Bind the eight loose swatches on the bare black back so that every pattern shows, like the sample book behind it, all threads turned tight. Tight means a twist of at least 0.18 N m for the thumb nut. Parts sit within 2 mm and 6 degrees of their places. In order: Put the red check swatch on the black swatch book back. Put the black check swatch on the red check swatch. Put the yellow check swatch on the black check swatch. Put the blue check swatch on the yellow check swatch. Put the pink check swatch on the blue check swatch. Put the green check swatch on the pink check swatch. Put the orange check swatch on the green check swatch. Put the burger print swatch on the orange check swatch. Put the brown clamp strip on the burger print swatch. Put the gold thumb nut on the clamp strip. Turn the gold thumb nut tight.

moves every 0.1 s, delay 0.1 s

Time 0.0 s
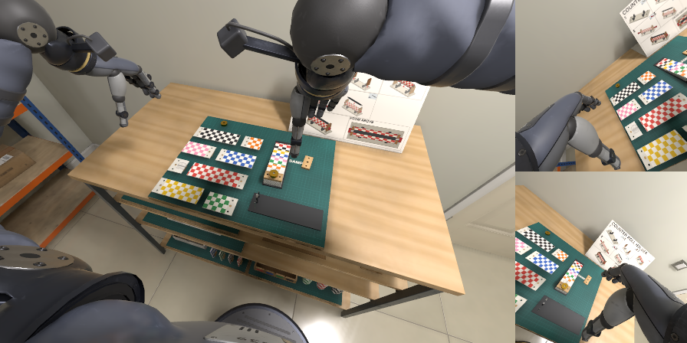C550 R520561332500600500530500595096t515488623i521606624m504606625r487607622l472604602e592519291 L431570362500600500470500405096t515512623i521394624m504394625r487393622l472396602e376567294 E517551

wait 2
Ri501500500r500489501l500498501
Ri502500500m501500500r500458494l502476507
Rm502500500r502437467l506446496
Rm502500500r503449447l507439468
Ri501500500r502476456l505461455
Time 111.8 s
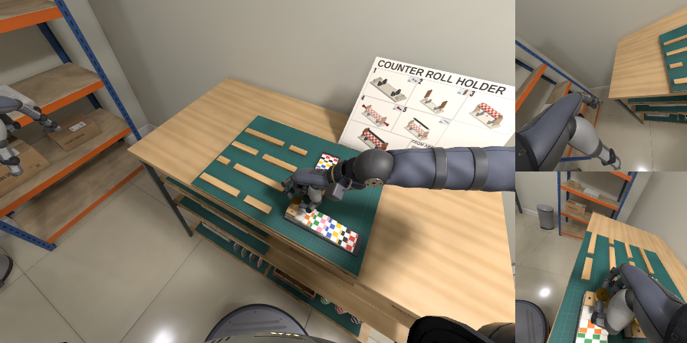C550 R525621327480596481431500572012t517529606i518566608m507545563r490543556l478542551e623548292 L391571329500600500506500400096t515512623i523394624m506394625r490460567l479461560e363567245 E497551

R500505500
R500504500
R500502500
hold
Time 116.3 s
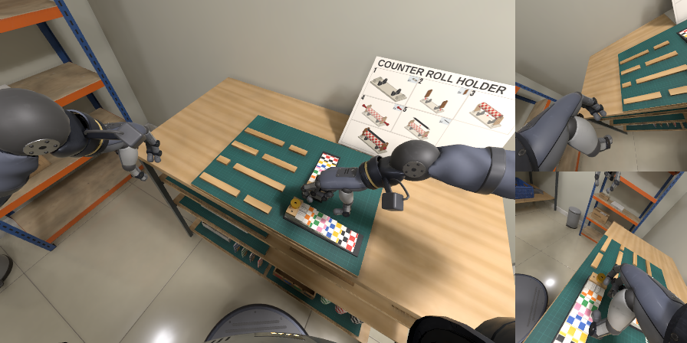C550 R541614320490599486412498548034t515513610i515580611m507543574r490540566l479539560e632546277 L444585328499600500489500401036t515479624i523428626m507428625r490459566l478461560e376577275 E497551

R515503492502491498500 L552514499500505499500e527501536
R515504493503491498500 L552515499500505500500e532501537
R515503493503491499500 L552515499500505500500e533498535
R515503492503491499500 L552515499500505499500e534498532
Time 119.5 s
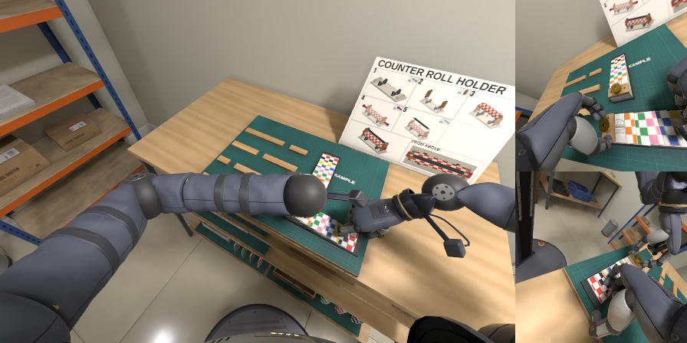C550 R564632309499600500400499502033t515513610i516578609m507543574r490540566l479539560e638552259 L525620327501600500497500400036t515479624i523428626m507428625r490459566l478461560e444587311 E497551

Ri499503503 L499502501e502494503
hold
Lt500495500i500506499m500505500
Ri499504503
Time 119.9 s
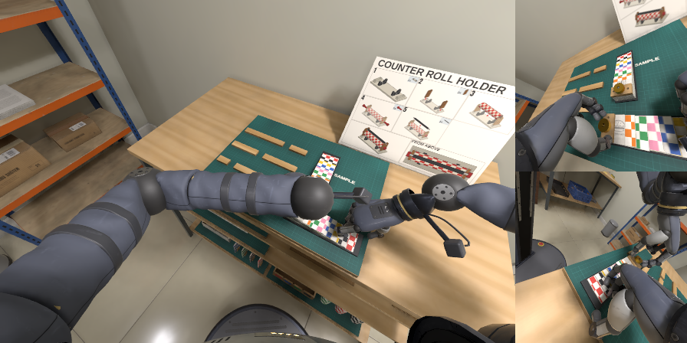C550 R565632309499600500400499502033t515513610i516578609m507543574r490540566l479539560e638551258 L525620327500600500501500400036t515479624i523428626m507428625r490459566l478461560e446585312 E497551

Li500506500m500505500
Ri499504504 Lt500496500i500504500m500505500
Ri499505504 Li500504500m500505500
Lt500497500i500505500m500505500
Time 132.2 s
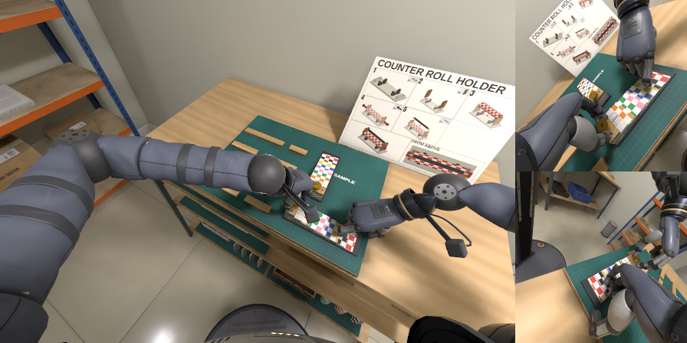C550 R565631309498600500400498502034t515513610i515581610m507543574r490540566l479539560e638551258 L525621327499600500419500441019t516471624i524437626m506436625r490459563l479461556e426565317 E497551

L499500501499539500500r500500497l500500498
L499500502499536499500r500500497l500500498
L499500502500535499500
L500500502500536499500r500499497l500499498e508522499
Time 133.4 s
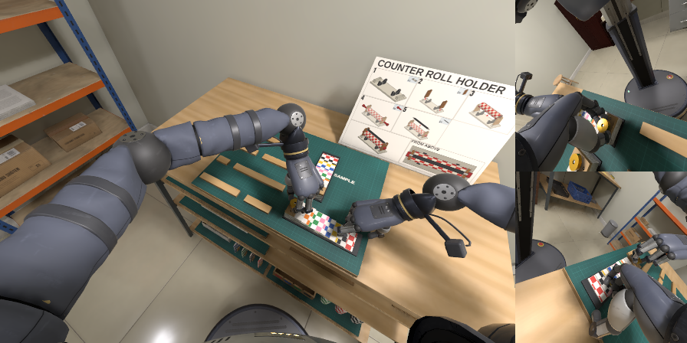C550 R564632309498600500400498502034t515513610i515581610m507543574r490540566l479539560e637551258 L525621328501600500470500595019t516471624i524437626m506437625r490458556l478459551e449567318 E497551

L500500502500553501500
L501499502500546501500t499493498i499506498m500503499e541488490
Ri499504503 L501499501500526501500t500499500i500501500m500501500
L500499501500510501500t500501500i500499500m500499500
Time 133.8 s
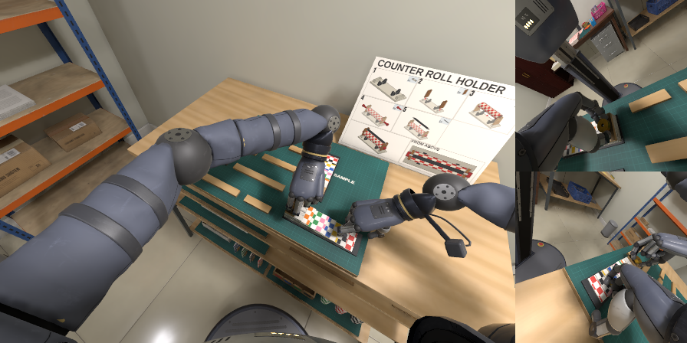C550 R564632309498600500400498502034t515513610i515581610m507543574r490540566l479539560e637552258 L525621328501600500537500593019t516471624i524436626m506437625r490458556l478459551e469563315 E497551

L499498502t500502500i500498500m500497500
L500498502501492501500t500503500i500497500m500496500
L500499501501472501500t500506500i500492500m500494500r500501501l500501501
L499500501500455500500t499505500i500493499m500494500r500501502l501502503e462508510
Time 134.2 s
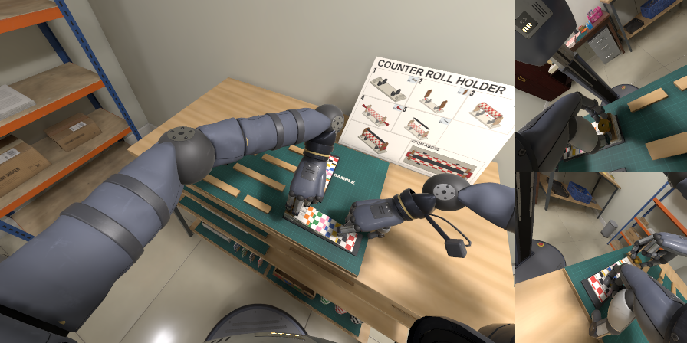C550 R564632309498600500400498502034t515513610i515581610m507543574r490540566l479539560e637552258 L525620328500600500532500595026t516474624i524433626m506433625r490458556l478459551e470562315 E497551

L499500501500448499500r500501506l501502505
L499500501500447499500i500499499l500501503
L499501500499447500500l500500502e445507503
L500500500499447500500m501500500r500500502l500500502
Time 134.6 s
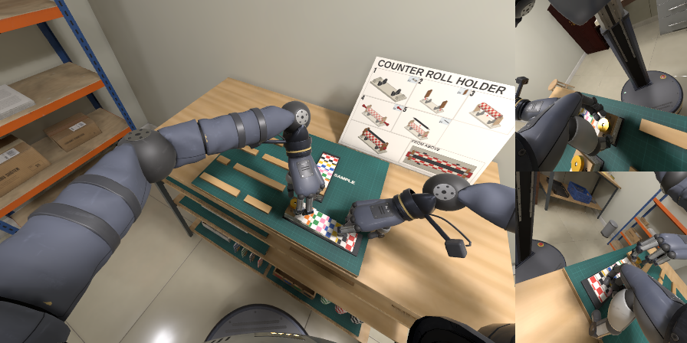C550 R565632309498600500400498502034t515513610i515580610m507543574r490540566l479539560e638552258 L525620328500600501459499591035t515478624i524427625m506428625r490459562l478461555e452566318 E497551

L500500500500447499500r500500502
L500500500500449499500r500500502e455493497
L500500499500453499500r500500502l501500502
L500500500500457499500r500500502
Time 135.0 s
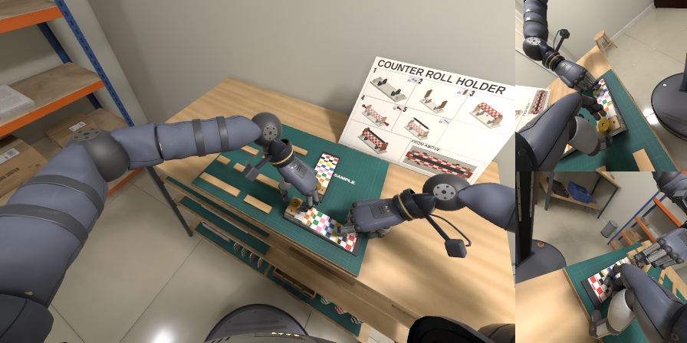C550 R565632309498600500400498502034t515513610i515580610m507543574r490540566l479539560e638551258 L525620328499600500408499538036t515478624i524428625m507428625r490459564l478461557e431565318 E497551

L501500500500461499500
L501500500499463499500l500500501e490489499
L500501499499463500500
L500501500500462500500
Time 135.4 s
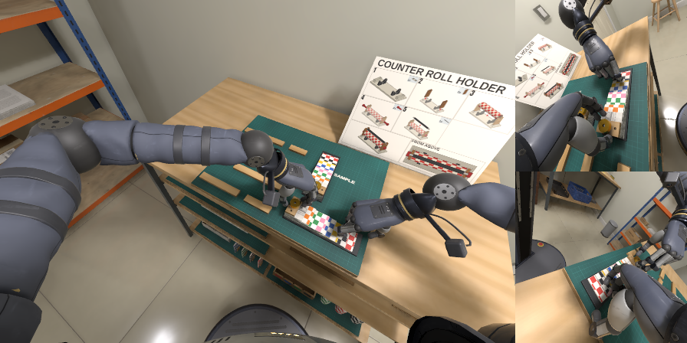C550 R564631309498600500400498502034t515513610i515580610m507543574r490540566l479539560e637551258 L525620328500600500402500483036t515478624i524428625m507428625r490459566l479461559e423558317 E497551

L501500501500459500500
L501500501500456500500
L501500501500452500500
L502500501500448500500
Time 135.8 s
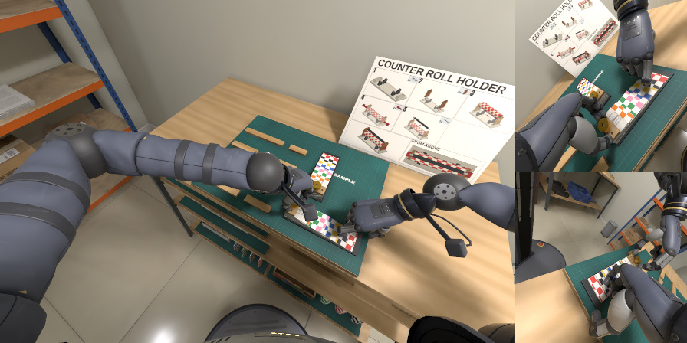C550 R564631309498600500400498502034t515513610i515580610m507543574r490540566l479539560e638551258 L525620327500600500429500429036t515478624i524428625m507428625r490459566l478461559e426562317 E497551

L502501501500447500500
L501501501501455501500t500495500i500504500m500505500e541514500
L500502501500475501500
L500503501500491501500m500505500
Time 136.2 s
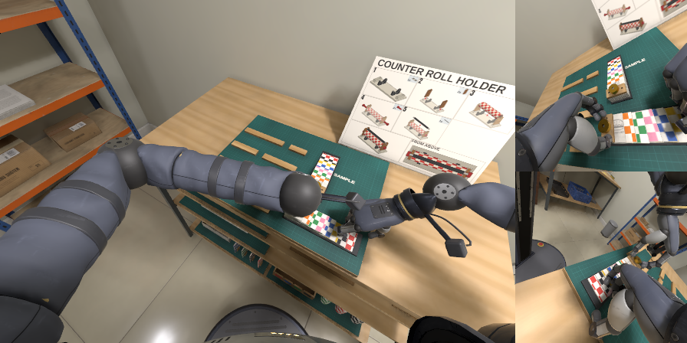C550 R564631309498600500400498502034t515513610i515581610m507543574r490540566l479539560e637551258 L525620327501600500489501401031t515476624i524430625m507430625r490459566l478461559e441570318 E497551

L499503501t500496500i500504500m500505500
Lt500496500m500505500
Lt500496500i500504500m500505500
Lt500501500i500504501m499500500
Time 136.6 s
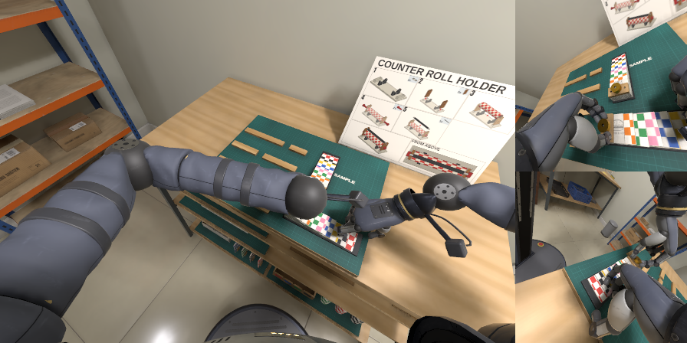C550 R564631309498600500400498502034t515513610i515580610m507543574r490540566l479539560e638551258 L525621327500600500492500400023t515472625i524434625m507435626r490459566l478461559e443571318 E497551

L500501501499509500500i500504500m500500499
L500501501499528500500t500495499i500500499m500504499
L499501501500544500500t501489497i499502498m500506498r500500498l501500498e461483501
L499500500500552500500t501485496i499504498m500508497r500500497
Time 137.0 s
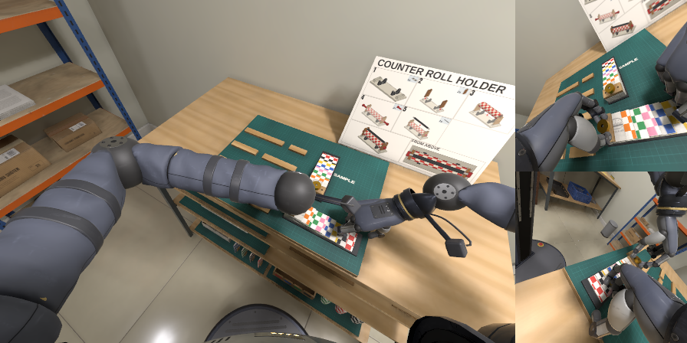C550 R564631309498600500400498502034t515513610i515581610m507543574r490540566l479539560e637551258 L525621327500600500467500406021t515472624i524436625m506436625r490459566l478461559e438569318 E497551

L499500501500552500500t500486496i499506498l501499497
L500500501499548500500m500508497r500500497e474479498
L500500501499544499500r500500497l501500498e485473500
L500500501500539499500i499506499l500500498
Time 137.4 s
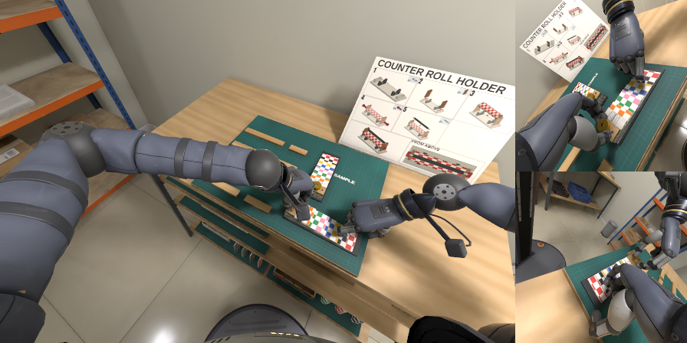C550 R564632309498600500400498502034t515513610i515580610m507543574r490540566l479539560e638552258 L525621327499600500413499451019t517470624i524436624m507436625r490459562l479460556e425561317 E497551

L499500501500536499500t499487497r500500497l500500498
L500500502499534499500
L500500502499535499500r500499497l500499498e506516500
L500500501500536500500e510533498
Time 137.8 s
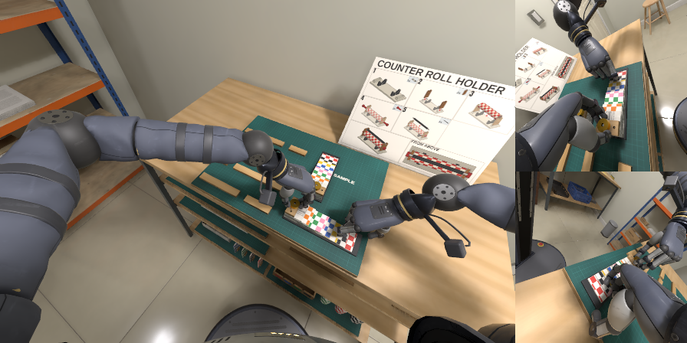C550 R564632309498600500400498502034t515513610i515581610m507543574r490540566l479539560e637551258 L525621328500600500400500502019t516470624i524436625m507436625r490459559l479460554e424556318 E497551

L500500501500538500500
Ri499504502 L500500501500544500500t498488496r500499498l500499498
L500500501500549500500
L501500501500552500500
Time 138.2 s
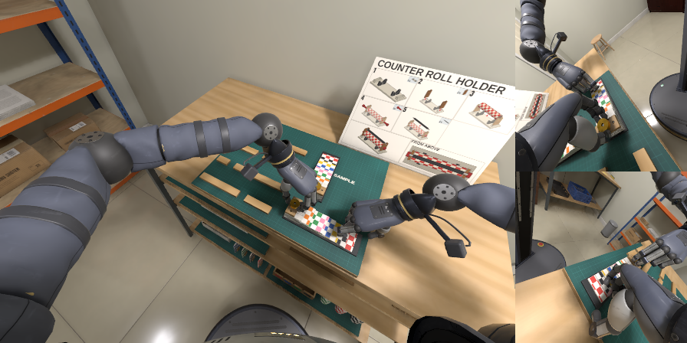C550 R564632309498600500400498502034t515513610i515581610m507543574r490540566l479539560e638551258 L525621328500600500419500558019t516470624i524436625m507436625r490458557l478459552e432567318 E497551

L501500502500553500500
L500500501500553500500e555492499
L500500501501553500500
L501500501501553500500
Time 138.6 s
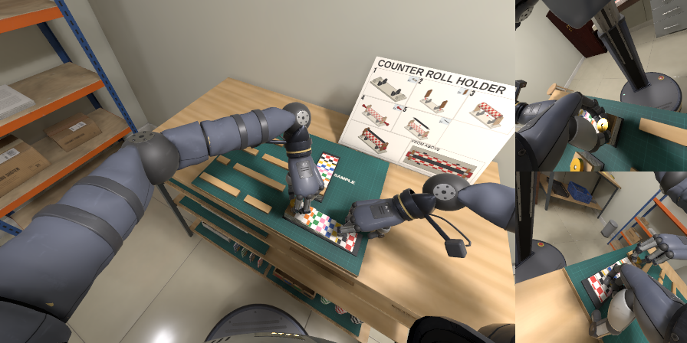C550 R564632309498600500400498502034t515513610i515581610m507543574r490540566l479539560e637551258 L525621328501600499482501598019t515470624i524436625m507436625r490458556l478458551e453567318 E497551

L501500501501550501500t499490497i499504498m499507497r500499500e546487490
Ri499503503 L500499501501534501500t500496499i500502499m500503499
L500499501501515501500t500501500i500499500m500499500r500501500
Lt499502500i500498500m501497500r500501500
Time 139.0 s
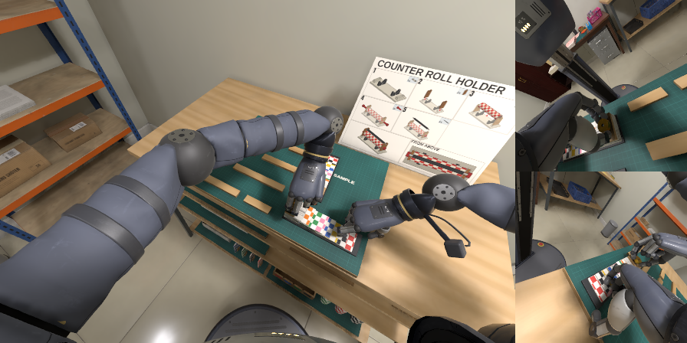C550 R564632309498600500400498502034t515513610i515581610m507543574r490540566l479539560e637552258 L525621328500600499539501592020t516471624i524436625m506436625r490457556l478458551e470563315 E497551

L500498501500499500500t499503500i500497500m500496500
L500498501500481500500t499504500i500496500m500496500
L500500502501461500500t500506500i500495501m500494500r500502502l500501501
Ri499503503 L498501502500450500500i500496501r500501506l501502505e454509510
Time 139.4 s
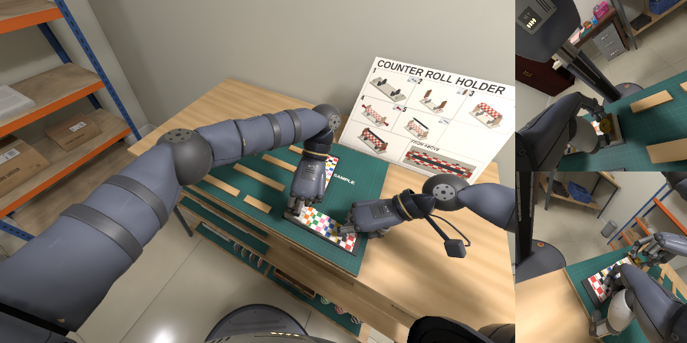C550 R564632309498600500400498502034t515513610i515581610m507543574r490540566l479539560e637552259 L525620328500600500523500597028t515475624i524432625m507431626r490458556l478458551e469563315 E497551

L498501501500447500500t500503500i500497500m500497500r500501505l500501504
L499500501500447500500l500501503
L500501500500447500500r500500502l500500502e444506501
L500501500500447499500r500500502
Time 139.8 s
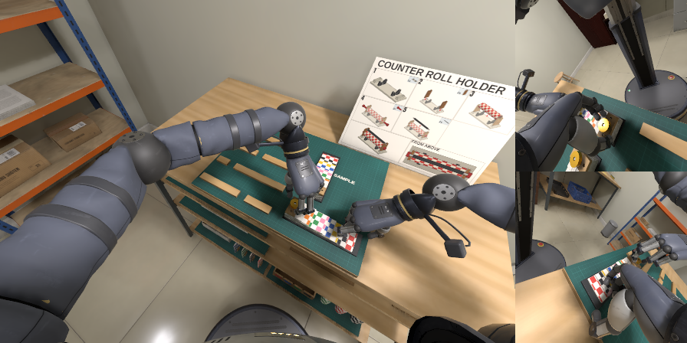C550 R564632309498600500400498502034t515513610i515580610m507543574r490540566l479539560e638551258 L525620328499600501450499586036t515479624i524428625m507428626r490460561l478460555e449567318 E497551

L499500500500447499500e450496497
L499500500499451499500r500500502l500500502
L500500500500456499500r500500502
L501500500500459499500
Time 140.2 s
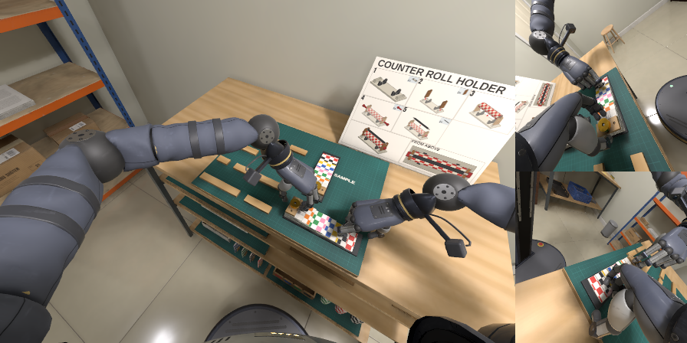C550 R565632309498600500400498502034t515513610i515580610m507543574r490540566l479539560e638551258 L525620328499600500405499530036t515479624i524428625m507428626r490460564l478460557e429565317 E497551

Ri499504503 L501500499500461499500r500500502l501500501
L500501499500462500500l501501502e493494499
L500501500499462500500l500500501
L501501501499460500500l500500501
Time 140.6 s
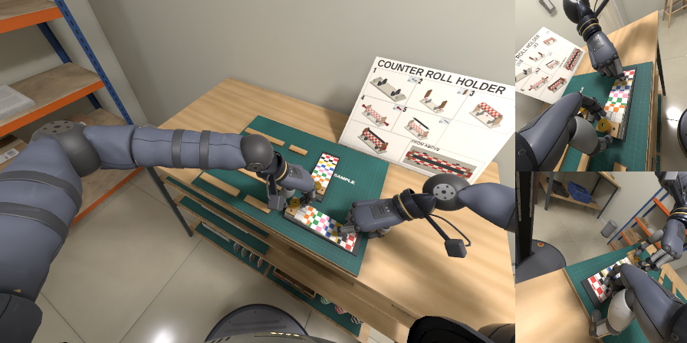C550 R564632309498600500400498502034t515513610i515580610m507543574r490540566l479539560e638552258 L525621327499600500403499474036t515479624i524428625m507428626r490460566l479461559e422560317 E497551

L501500501500457500500
L502500501501453500500
L502500501501449500500
L501500501500447500500e543516502
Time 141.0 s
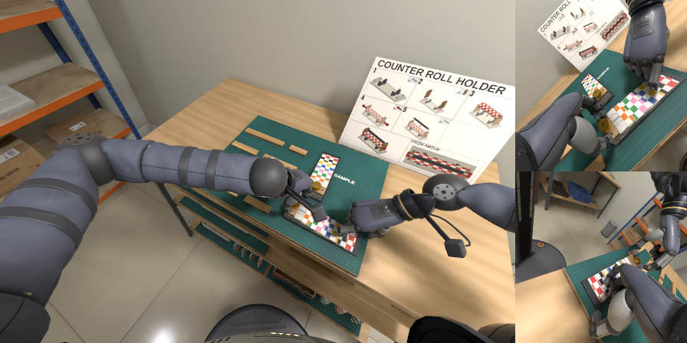C550 R564632309498600500400498502034t515513610i515580610m507543574r490540566l479539560e638552258 L525620328500600500439500421036t515479624i524428625m507428626r490460566l479461560e427567317 E497551

L501500501500450501500t500496500i500503500m500505500
L501502501500468501500t500495500i500504500m500506500
Li500504500m500506500
L499503501t500496500i500504500m500506500
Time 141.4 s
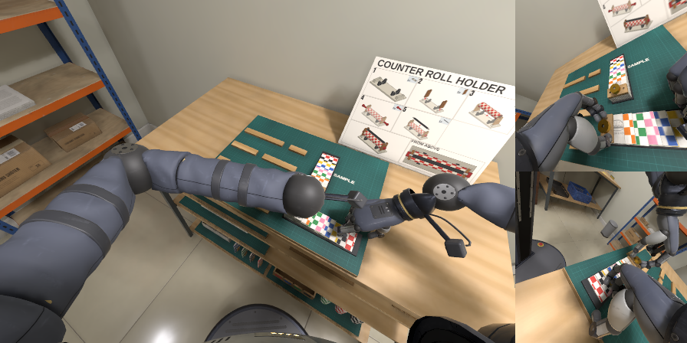C550 R564632309498600500400498502034t515513610i515581610m507543574r490540566l479539560e637552258 L525621328501600500491500400028t515475624i524431625m507432626r490460566l479461560e442573317 E497551

Lt500496500i500504500m500506500
Lt500496500i500504500m500506499
Lt500501500i500504500m500501499
L501501500500503500500i500504500
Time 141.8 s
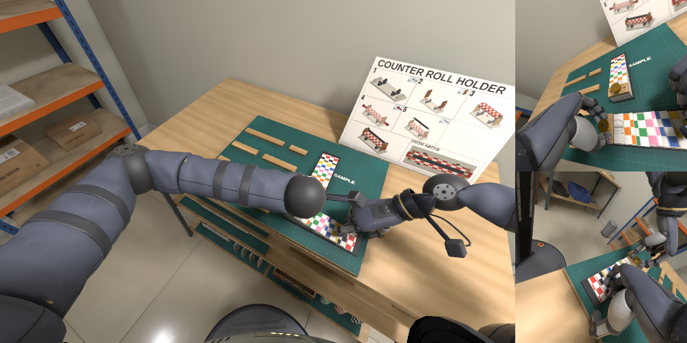C550 R564632309498600500400498502034t515513610i515580610m507543574r490540566l479539560e638551258 L525621328500600500491500400022t515473625i524435625m507436626r490460566l479461560e443573317 E497551

L500501500500521500500t500495499i499501500m499504499e481491502
L499501500500541501500t500490498i499503499m499507498r500500498l500500498
L499501500499551500500t501487497i499504498m500508497r500500497l501500497
L500500501499552500500t500488497i499506498e462481498
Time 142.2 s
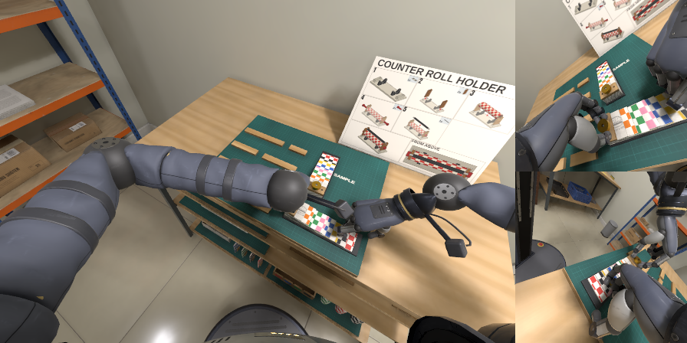C550 R564631309498600500400498502034t515513610i515580610m507543574r490540566l479539560e637551258 L525621328499600500454500411020t516471624i524436625m506437626r491460565l479461559e435570317 E497551

L500500500500549499500t500487496i499507498m500508497r500500497l501499497
L500500500500545499500r500500497e484472501
L500500500499541500500l500500498
L500500501499538500500t499488497r499500497l500500498
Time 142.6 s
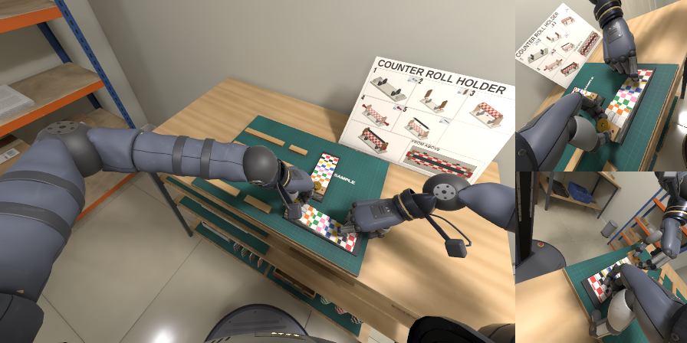C550 R564631309498600500400498502034t515513610i515580610m507543574r490540566l479539560e638551258 L525621327499600500408499461019t516470624i524436625m506437625r491460561l479460555e424560317 E497551

Ri499504502 L500500501499536499500l500500498
L500500501500536499500
L500500501500537499500r500499497l500499498e511531498
L500500501499539500500e519535498
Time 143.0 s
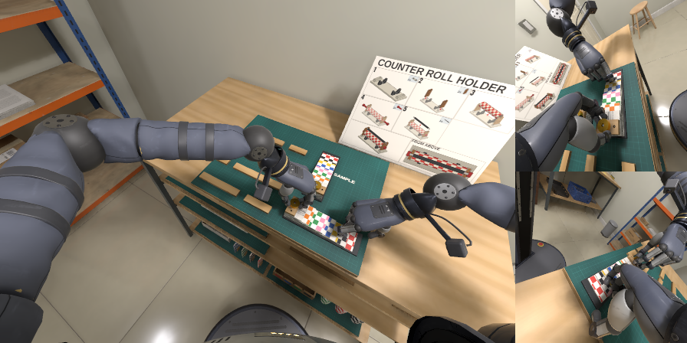C550 R564631309498600500400498502034t515513610i515581610m507543574r490540566l479539560e637551258 L525621328499600500401499513019t516471624i524436625m506437625r490460559l479460553e424558318 E497551

L499500501499544500500
L500500502500549500500
L500500501501552500500t498488496r500498499l500499499e547499504
Ri499503503 L500500501501553500500e552490503
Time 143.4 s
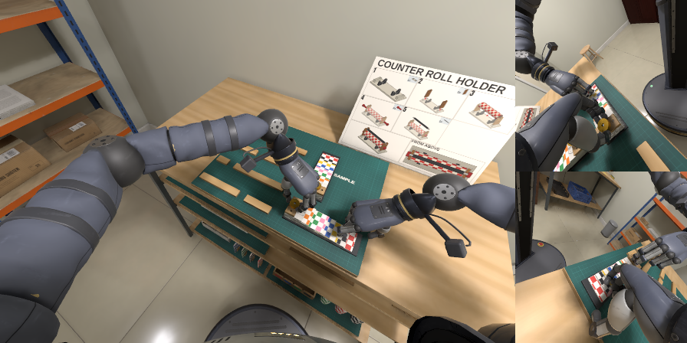C550 R564632309498600500400498502034t515513610i515581610m507543574r490540566l479539560e637551258 L525621328500600499430500571019t516471624i524436625m506437626r490459557l478459552e436569318 E497551

L500500502500553500500t498489497i499506498
L500500502500553500500t499490497m500507497e556488496
L500500501500552500500t499488497m500508497
L500500501501551501500t499489497m500507497
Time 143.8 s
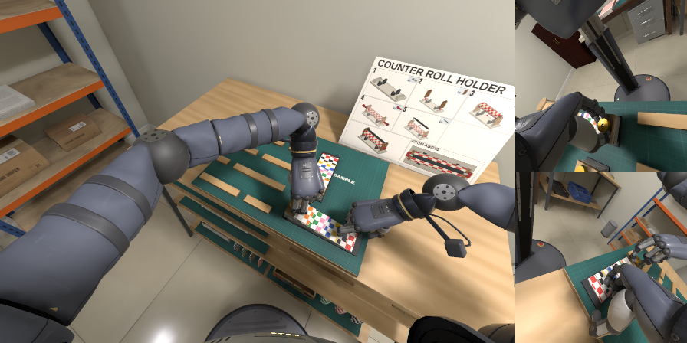C550 R564632309498600500400498502034t515513610i515581610m507543574r490540566l479539560e637552258 L525621328501600499500501600019t515471624i524436625m506437626r490457556l478458551e458565318 E497551

L500500501501536501500t500495499i500502500m500503499
L500500502501517501500t500501500i500499500m500499500
L500499502t500502500i500498500m500498500
L500498502500500500500t499503500i500497500m500497500
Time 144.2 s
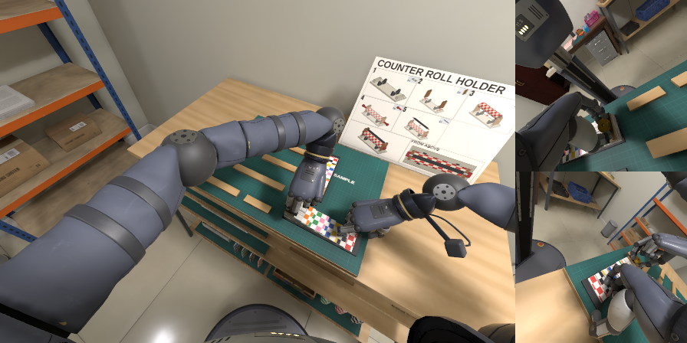C550 R564632309498600500400498502034t515513610i515581610m507543574r490540566l479539560e637551258 L525621328500600500541500591021t516472624i524435625m506436626r490457556l478458551e471563315 E497551

L499498501500483500500t500504500i500496500m500496500e487499505
Ri499503503 L499500501500462500500t500505500i500494500m500492499r500500503l501502502
L499501502500449500500i500496500m500494499r500501504l500501503
L499501501500446500500t500503500r500503504l501502506e448508509
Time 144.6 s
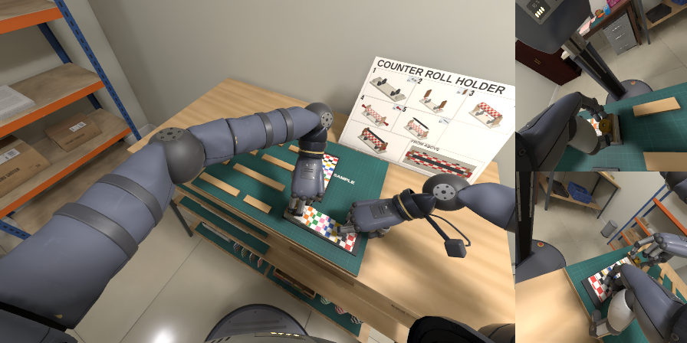C550 R564632309498600500400498502034t515513610i515581610m507543574r490540566l479539560e637551258 L525621328500600500507500600032t515476624i524429625m506429625r490458558l478459552e465563316 E497551

L499500501500446500500i500499500r500502505l500501504
L499500500500446500500r500500504
L500500500500446499500r500500504l500500502e446503499
L500500500500446499500
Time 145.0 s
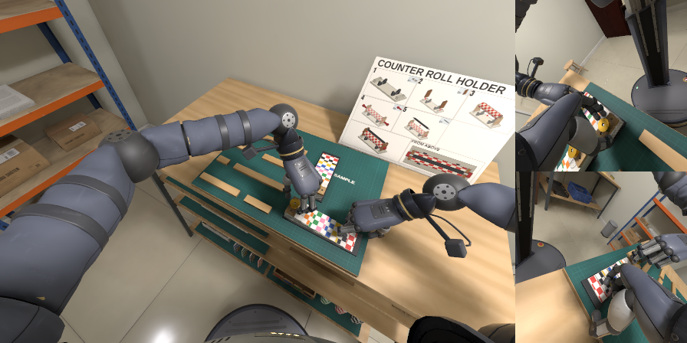C550 R564632309498600500400498502034t515513610i515580610m507543574r490540566l479539560e637551258 L525620328499600500435499576036t515478624i524428625m506427625r490460563l478460557e443566319 E497551

L500500500500451499500r500500502l500500502
L500500499500456499500e469485497
L501500500500460499500
L501500500500462499500
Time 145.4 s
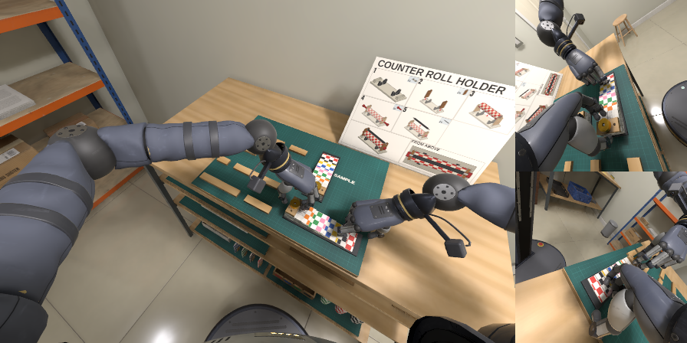C550 R564632309498600500400498502034t515513610i515580611m507543574r490540566l479539560e638552258 L525621328499600500401499516036t515479624i524428625m506427625r490460566l478460559e427563317 E497551

L500501499499464499500l501501501e492493499
L500501499499464500500
L501501500500461500500
L502500501500458500500
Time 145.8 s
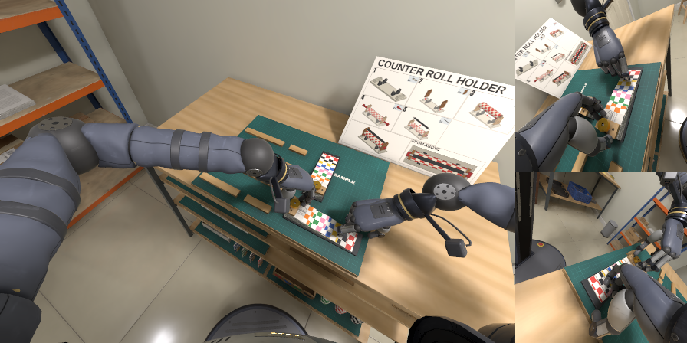C550 R564631309498600500400498502034t515513610i515580611m507543574r490540566l479539560e638551258 L525620327499600500407499464036t515479624i524428625m506427625r490460566l479461560e423559317 E497551

L502500501500454500500
Ri500503502 L501500502500450500500
L501500501500447500500
L501500501500447501500i500501500e547515501
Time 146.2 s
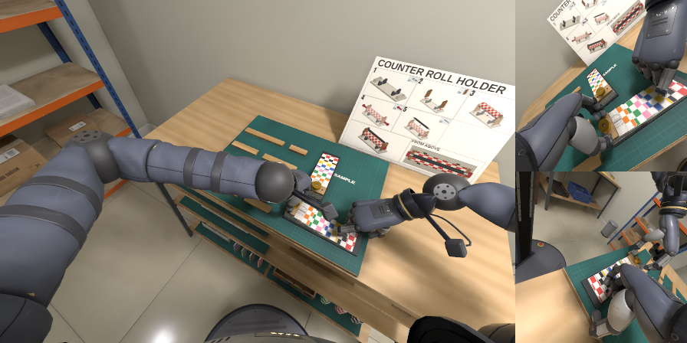C550 R564631309498600500400498502034t515513610i515580610m507543574r490540566l479539560e638551258 L525620327501600499451500413036t515479624i524428625m506427625r490460566l479461560e430566318 E497551

L501501500500460501500t500495500i500505500m500504500
Ri499503502 L501503500501480501500
Li500505500m500504500
Lt500496500i500505500m500504500
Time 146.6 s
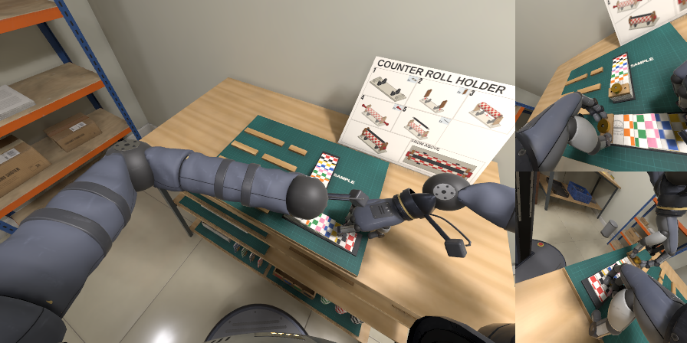C550 R564632309498600500400498502034t515513610i515581610m507543574r490540566l479539560e637551258 L525621327501600500495500400028t515474624i524432625m506431625r490460566l479461560e443571318 E497551

Li500505500m500504500
Ri499503503 Lt499496500i500505500m500504500
Lt499501500i500501500m500504500
Lt500499500i499502499m500499500
L500501501499505500500t501494498i499504498m500502499l500500499
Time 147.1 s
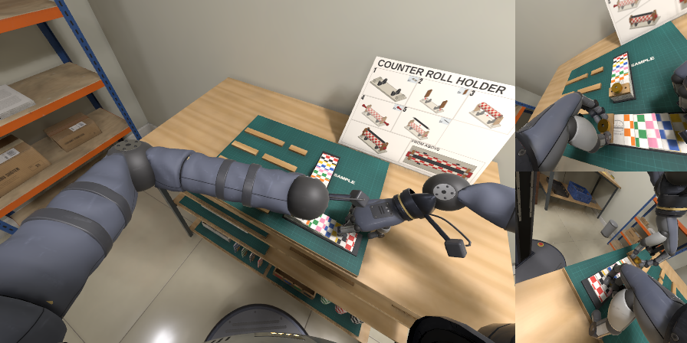C550 R564632309498600500400498502034t515513610i515581610m507543574r490540566l479539560e637551258 L525621327500600500495500400022t515473625i524436626m506435625r490460566l479461560e444571317 E497551

L500501501499524500500t501488497i499507498m500504498r500500497l500500497
L500501501500542500500t501490498i499506499l501500497e462486501
L499500501500551500500t500490498r500500497
L499500501500552500500t500489497i499506498r500500497l501499497
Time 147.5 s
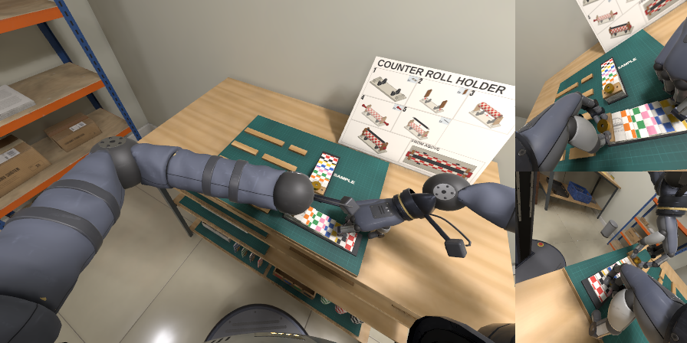C550 R564632309498600500400498502034t515513610i515581610m507543574r490540566l479539560e637551258 L525621328500600500464500407020t516472624i524437625m506436625r490460563l479461557e436568318 E497551

L499501501500549500500t500488497i499508498m500505499e470480498
L499501501499546500500t500487496m500505498r500500497e483469501
L499500502499541499500m500506498r500500497l500500498
L499500502499537499500l500500498
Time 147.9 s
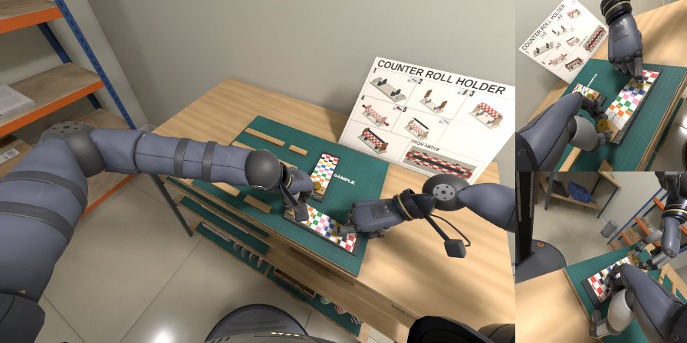C550 R564632309498600500400498502034t515513610i515580610m507543574r490540566l479539560e638551258 L525621327499600500411499454019t516471624i524437626m506435625r491460560l480460555e424559318 E497551

L499500502500534499500r499499497l500500498
L500500502500534499500e505512500
L500500502500535500500e509528499
L500500502500537500500t499488497r500499499l500499499
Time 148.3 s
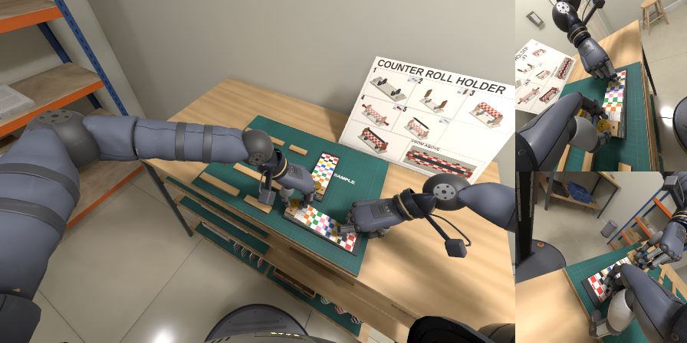C550 R564632309498600500400498502034t515513610i515581610m507543574r490540566l479539560e637551258 L525621327500600500400500503019t516470624i524437626m506435625r490459557l479460552e424557318 E497551

L500501502499542500500
L500501502499548500500
L501500502499552500500r500499499l500499499
Ri500502503 L501500502500553500500e552498502
